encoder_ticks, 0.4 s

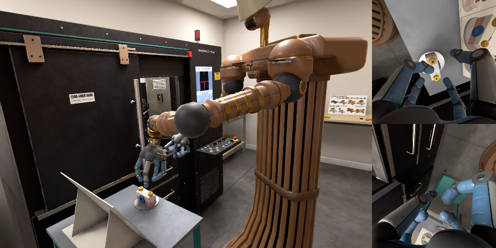R joints 106 67 -120 138 35 -75 -59, 450 -430 948, 37 -7 -93, -15 98 -14, 14, tips 0 0 179, 35 0 132, 0 34 132, -34 0 132. L joints 20 83 -102 102 69 -85 -28, 644 -13 1010, 17 12 -98, 38 91 18, 100, tips 0 67 180, 13 0 169, 0 -53 181, -52 0 180. Torso joints 460. Base. Camera 665 937 1492, -22 -95 -22, -97 23 -5
3258,2812,679,3623,2449,1193,1380,14,0,0,179,35,0,132,0,34,132,-34,0,132,2276,2987,882,3213,2834,1077,1734,100,0,67,180,13,0,169,0,-53,181,-52,0,180,460,0,0,2048

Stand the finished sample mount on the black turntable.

3259,2812,679,3623,2450,1195,1379,14,0,0,179,35,0,132,0,34,132,-34,0,133,2270,2983,874,3230,2794,1073,1798,119,0,77,179,2,0,161,0,-62,181,-62,0,180,459,0,0,2048
